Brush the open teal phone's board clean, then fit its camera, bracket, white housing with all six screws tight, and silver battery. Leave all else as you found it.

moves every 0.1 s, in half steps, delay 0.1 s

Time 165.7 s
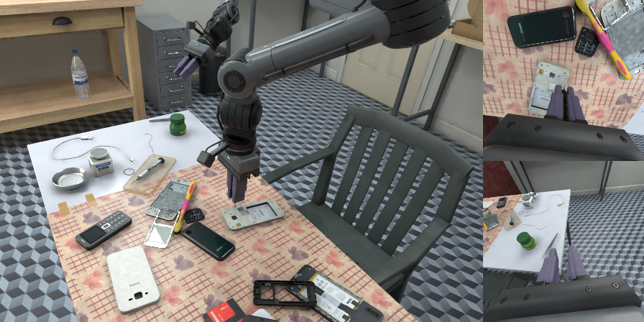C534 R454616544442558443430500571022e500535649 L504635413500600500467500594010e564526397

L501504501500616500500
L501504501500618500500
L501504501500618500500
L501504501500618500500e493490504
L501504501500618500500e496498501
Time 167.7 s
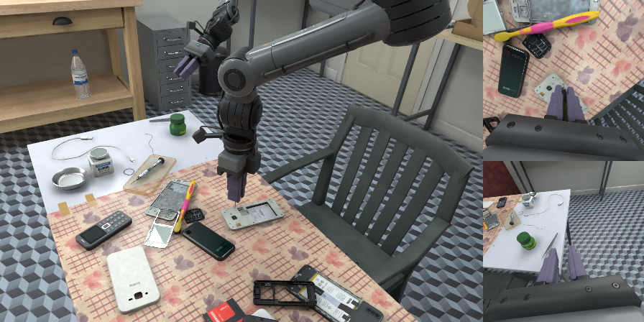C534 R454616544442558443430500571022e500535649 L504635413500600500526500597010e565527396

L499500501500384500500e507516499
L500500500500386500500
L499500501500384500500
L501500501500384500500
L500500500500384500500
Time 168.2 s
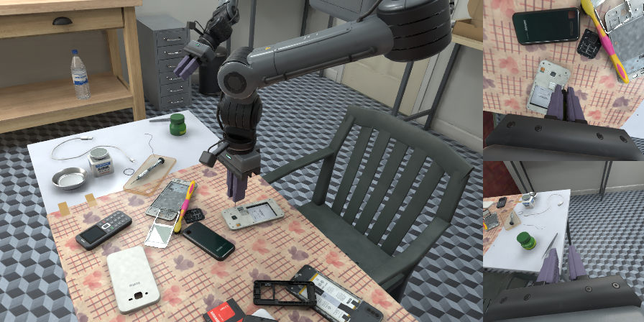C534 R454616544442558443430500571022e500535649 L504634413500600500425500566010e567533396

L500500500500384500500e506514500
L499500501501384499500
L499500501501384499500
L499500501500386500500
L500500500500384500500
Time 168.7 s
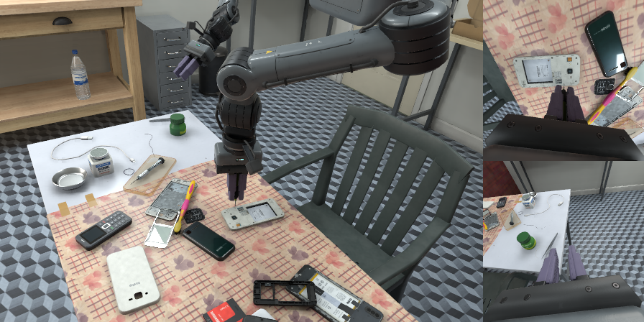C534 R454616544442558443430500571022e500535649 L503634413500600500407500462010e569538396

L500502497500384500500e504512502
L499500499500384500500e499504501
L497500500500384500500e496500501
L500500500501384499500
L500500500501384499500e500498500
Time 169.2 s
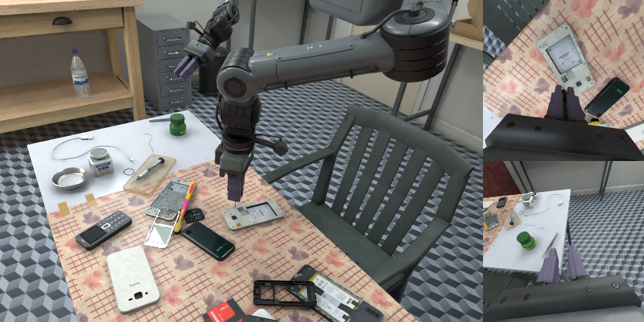C534 R454616544442558443430500571022e500535649 L503635413500600500493500400010e570540396

L501500499500384500500
L499498499500384500500e503506500
L501502499500384500500
L500502500500392500500
L501504501500432500500
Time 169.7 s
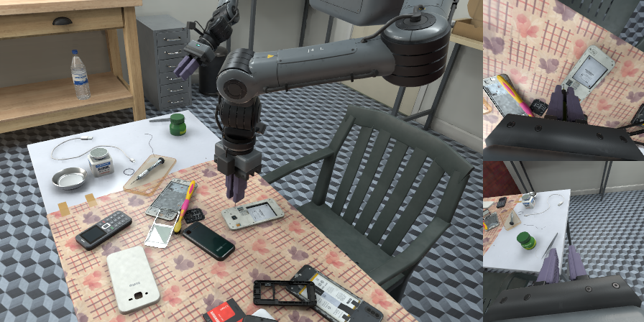C534 R454616544442558443430500571022e500535649 L503635412500600500585500448010e570543397

L500504500500478500500
L500504500500496500500
L501504501500508500500
L501504501500550500500
L501506501500594500500e494482497
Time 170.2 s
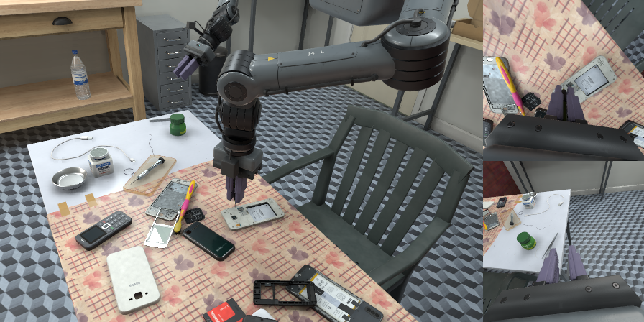C534 R454616544442557443430500571022e500535649 L503635413500600500582500443010e570543397

L501506501500614500500
L501504501500618500500
L503504503500618500500
L503506503500618500500
L503506503500618500500e489480500
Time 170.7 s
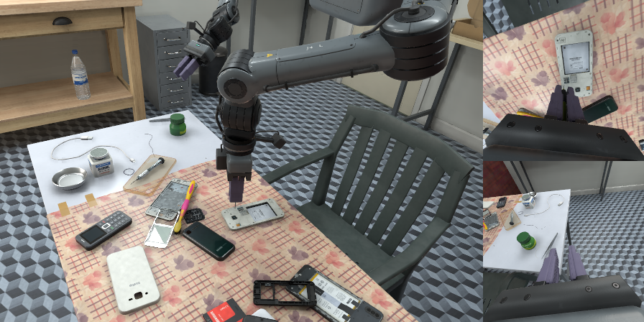C534 R454616544442558443430500571022e500535649 L503635413500600500487500401010e569539396

L503504503500620500500
L503504503500618500500
L503504503500618500500
L503504503500618500500
L503504503500618500500
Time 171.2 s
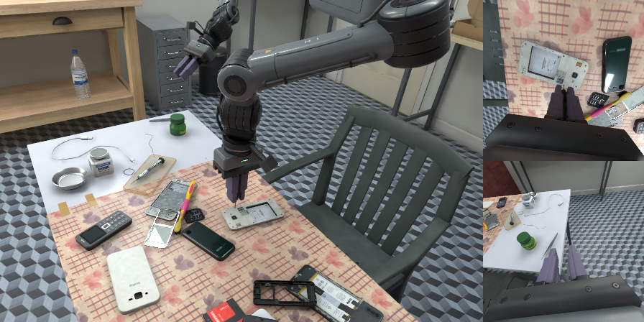C534 R454616544442558443430500571022e500535649 L503635413500600500410500457010e567534396

L503504503500618500500
L503504503500618500500
L503504503500620500500
L504504502500618500500e489476502
L503504500500618500500
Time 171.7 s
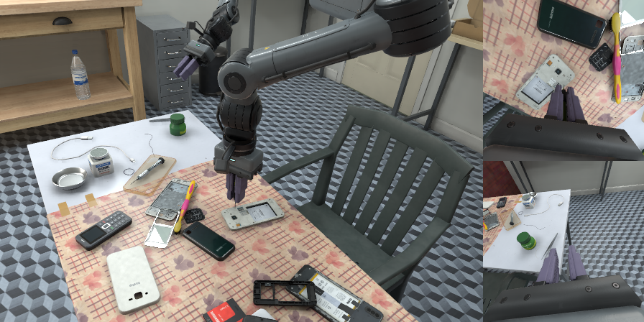C534 R454616544442557443430500571022e500535649 L504635413500600500429500571010e565528396

L501504501500618500500
L501504501500618500500
L501504501500618500500e486478505
L501504501500618500500
L501504501500618500500
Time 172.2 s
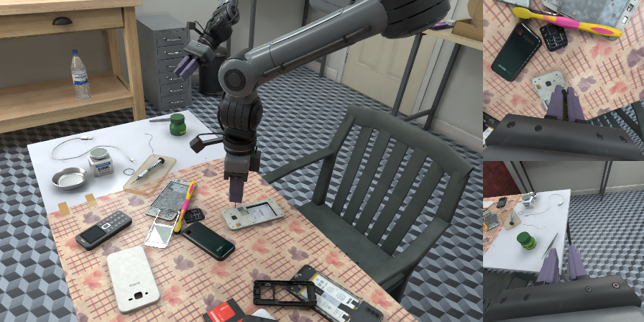C534 R454616544442558443430500571022e500535649 L504635412500600500533500594010e562522397

L501504501500618500500e490488504
L501504501500618500500e497496503
L501504501500618500500e501506499
L501504501501608499500
L501504501501568499500
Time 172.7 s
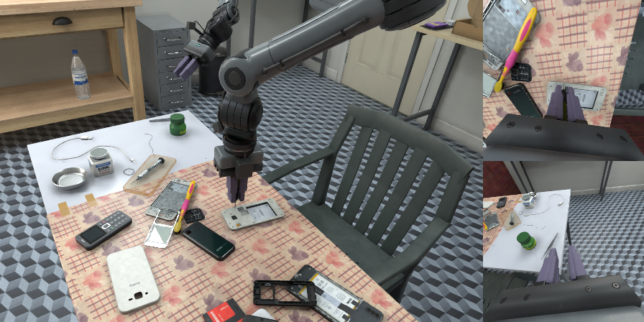C534 R454616544442558443430500571022e500535649 L503635412500600500599500515010e561520398

hold
hold
hold
L501500501
L500496500500494500500
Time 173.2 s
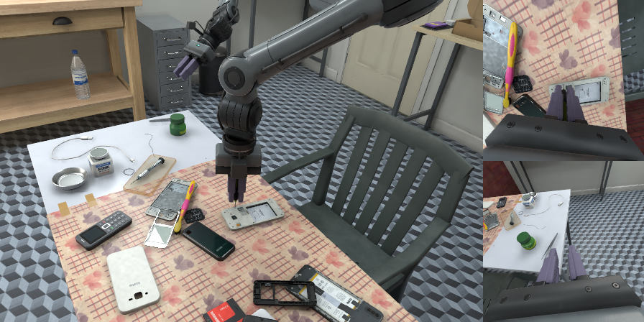C534 R454616544442558443430500571022e500535649 L504635412500600500600500505010e560520398

L500496500500452500500
L500496500500406500500
L500500500500388500500
L501500501500384500500
L501500501500384500500
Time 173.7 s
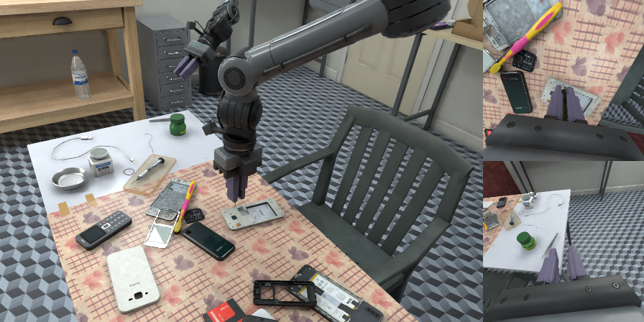C534 R454616544442558443430500571022e500535649 L503635413500600500573500568010e563523397

L500500500500384500500
L500500500500384500500
L500500500500384500500
L500500500500384500500e507516499
L499500501500384500500
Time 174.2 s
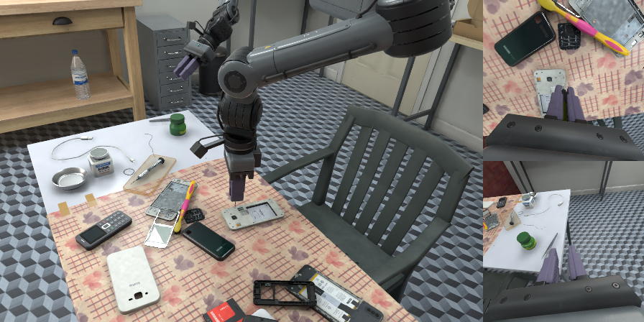C534 R454616544442558443430500571022e500535649 L504635413500600500461500592010e566531396

L499500501500386500500
L501502501500386500500
L500500500500384500500
L499500501501384499500e500514503
L497500500500384500500
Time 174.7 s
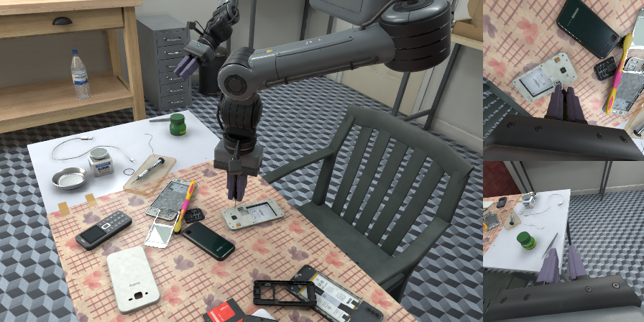C534 R454616544442558443430500571022e500535649 L504635413500600500400500506010e568536396

L497500500500384500500
L500500500500384500500
L501500499500384500500
L500500500501384499500e499504501
L499500499501384499500e497494500
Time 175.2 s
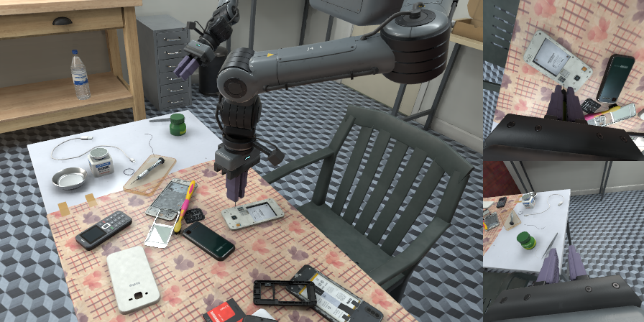C534 R454616544442558443430500571022e500535649 L503635413500600500451500413010e569540396

L499500499500384500500
L500500500500384500500e501498499
L501500499500384500500
L499498499500384500500e503504500
L500502500500382500500
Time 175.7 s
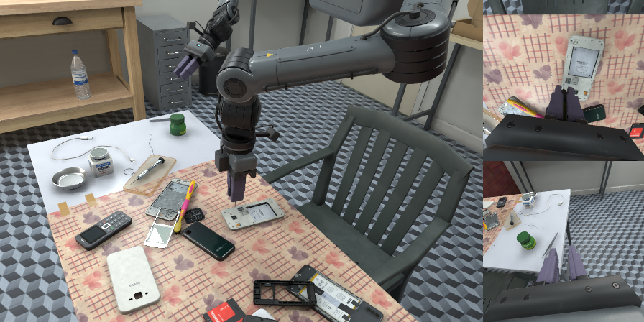C534 R454616544442558443430500571022e500535649 L503635412500600500556500417010e570541396

L500502500500392500500
L501504501500434500500
L501504499500478500500
L500504500500496500500
L501504501500508500500
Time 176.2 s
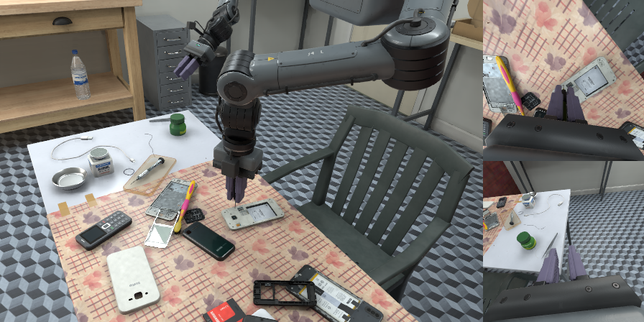C534 R454616544442558443430500571022e500535649 L503635412500600500590500457010e570543397

L501504501500550500500
L501504501500594500500
L501504501500614500500e490482498
L501504501500618500500
L503504503500618500500
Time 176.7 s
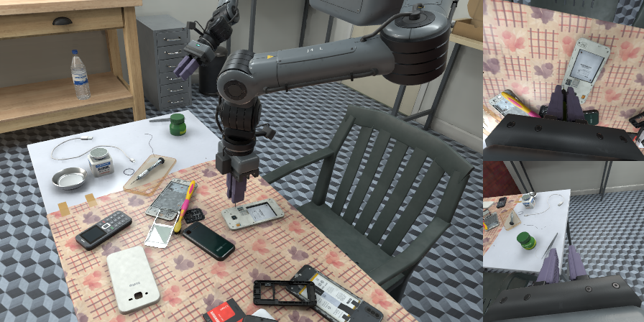C534 R454616544442558443430500571022e500535649 L503635413500600500531500405010e569540396

L503504503500618500500
L503504503500618500500e489480500
L503504503500618500500
L503504503500618500500
L503504503499618499500
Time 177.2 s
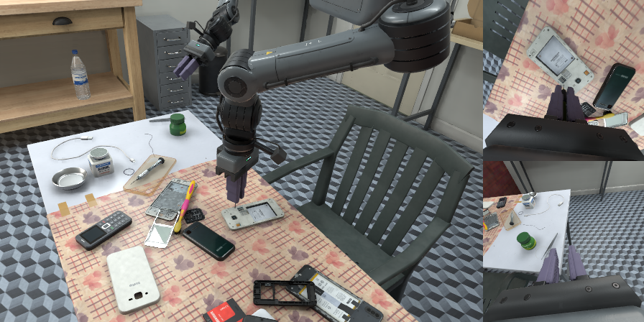C534 R454616544442558443430500571022e500535649 L503635413499600500428500430010e568535396

L503504503499618499500
L503504503500618500500
L503504503500618500500
L503504503500618500500
L504504502501618499500e486478502
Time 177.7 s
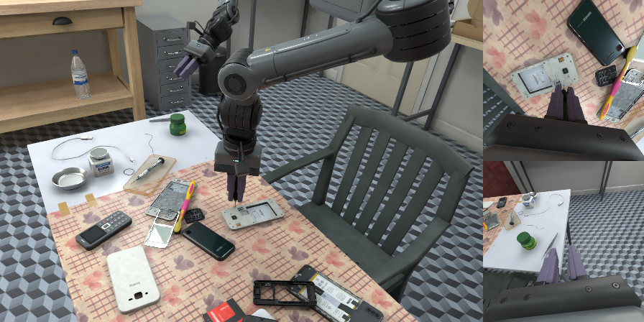C534 R454616544442558443430500571022e500535649 L503635413499600500406499534010e566531396

L504504502501618499500
L503504500500618500500
L503504500500618500500
L503504500500618500500e486474505
L501504501500618500500
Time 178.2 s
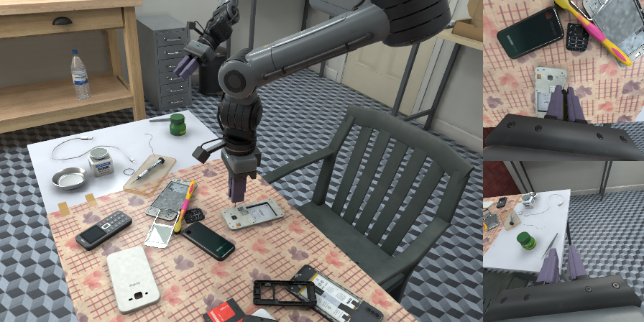C534 R454616544442557443430500571022e500535649 L504635413500600500489500599010e563524397

L501504501500618500500
L501504501500618500500e494488505
L501504501500618500500
L501504501500618500500e493492504
L501504501500616500500
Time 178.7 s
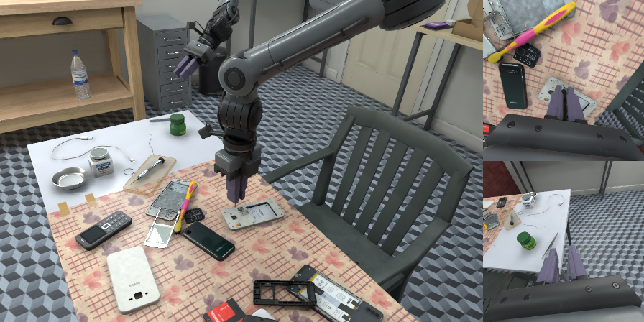C534 R454616544442557443430500571022e500535649 L504635412500600500584500554010e560520398

L501504501500608500500
L501504501500568500500
L501504501501526499500
hold
L503504503500500500500
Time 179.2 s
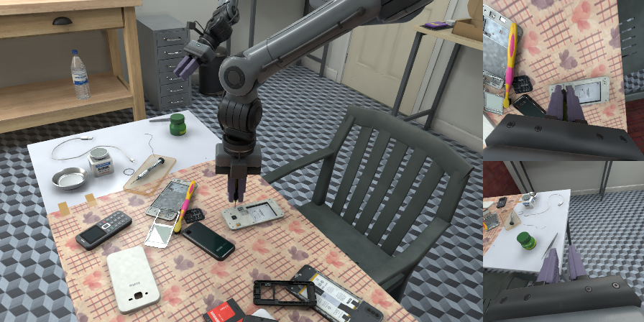C534 R454616544442558443430500571022e500535649 L503635412500600500600500504010e559518399

hold
hold
L501500501
L500496500501492499500
L500496500500452500500e512516492
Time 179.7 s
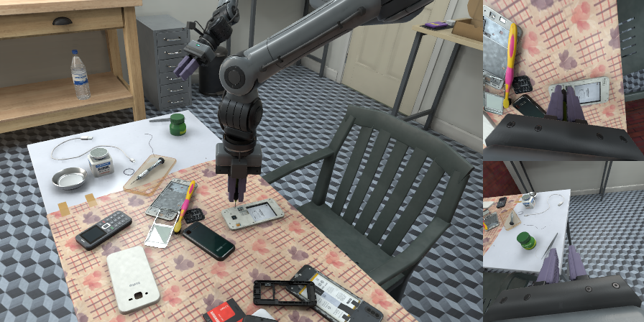C534 R454616544442558443430500571022e500535649 L504635413500600500600500507010e559518399

L500498500500406500500e522534488
L501500499500388500500
L500500500500384500500
L499498501500384500500
L500500500500384500500
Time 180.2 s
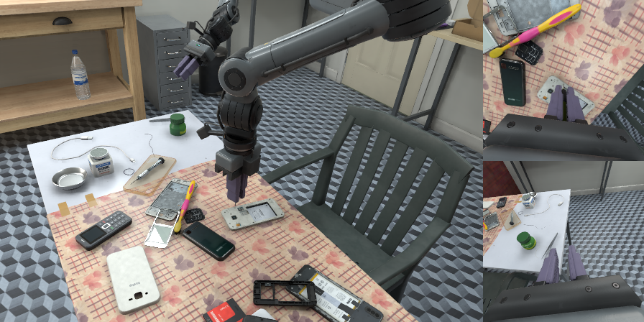C534 R454616544442558443430500571022e500535649 L504635413500600500547500588010e564526396

L500500500500384500500
L501500501500384500500
L500500500500384500500
L499500501500384500500
L499500501500386500500e499508501
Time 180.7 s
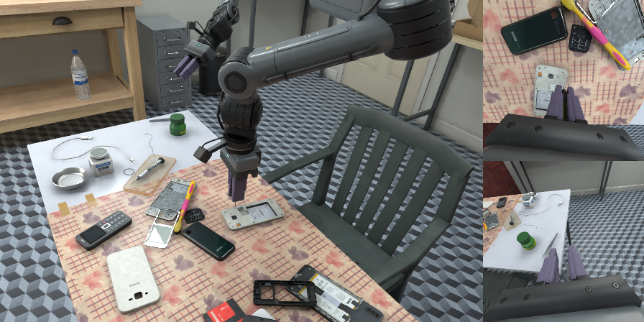C534 R454616544442558443430500571022e500535649 L504635413500600500441500581010e567532396

L499500501500384500500
L500500500501384499500
L501502499501384499500
L500500500500384500500e506512500
L499500501500384500500
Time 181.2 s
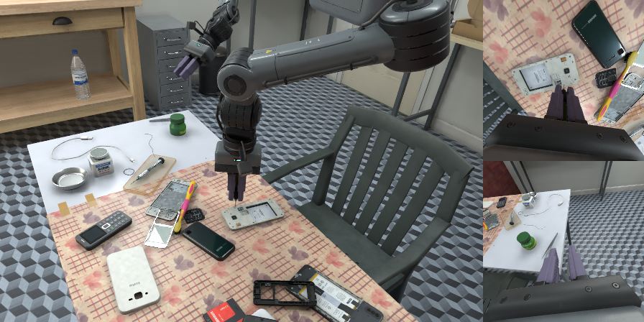C534 R454616544442558443430500571022e500535649 L504635413500600500401500483010e568536396

L497500500500384500500
L500500500500384500500
L500500500500384500500
L500500500501384499500e497508503
L499500499501384499500
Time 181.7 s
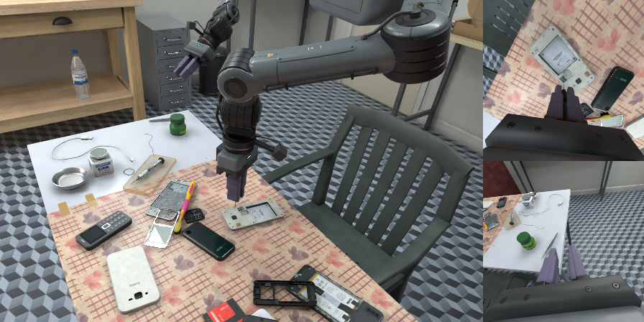C534 R454616544442558443430500571022e500535649 L503635413500600500471500404010e569540396

L499500499500384500500e499494499
L501502499500384500500
L501498499500384500500
L501500499500384500500e503514503
L500502500500392500500
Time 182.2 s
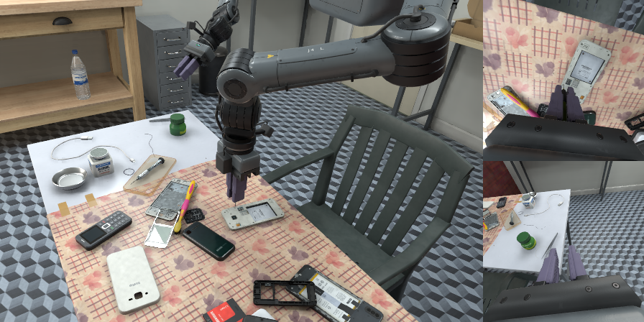C534 R454616544442558443430500571022e500535649 L503635412500600500573500432010e570542397

L500504500500434500500
L501506501500478500500
L500504500
L501504501500508500500
L501506501500550500500
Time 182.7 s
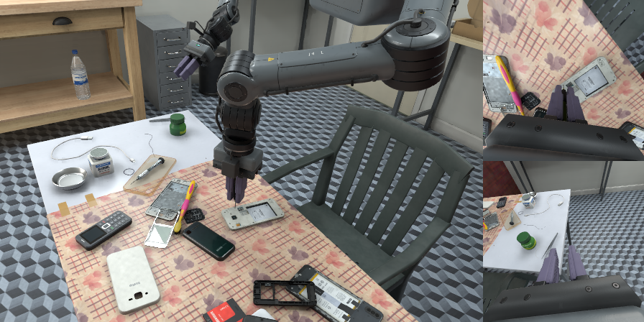C534 R454616544442558443430500571022e500535649 L503635412500600500590500456010e571544397

L501506501500594500500
L503508503500614500500e494482497
L503508503500618500500e492480497
L504508504500618500500e493486498
L504510504500618500500e492486500
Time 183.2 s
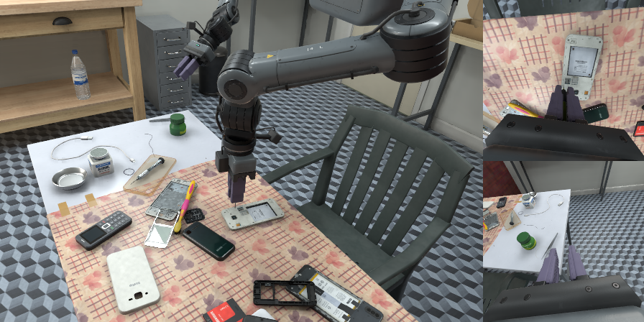C534 R454616543442558443430500571022e500535649 L503635413499600500520500402010e570540396

L504510504500618500500
L504510504499618499500
L504510504499618499500
L504510504501618499500
L506510503501618499500
